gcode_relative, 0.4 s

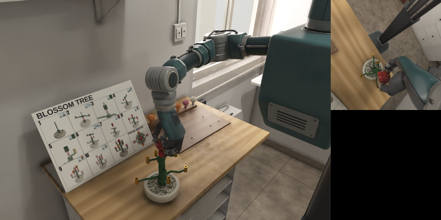R 355 180 213, 42 22 -88, -84 -27 -47, 34, tips 15 22 124, 24 71 125, 6 71 125, -10 42 57, -22 42 51. Camera -97 619 703, 61 -61 -50, -70 -71 1

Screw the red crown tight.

G91 G1 X-0.2 Y2.2 Z-0.1 A0.4 B0.2 C-49.2 S19.2
M100 (thumb) 0.0 1.1 0.1
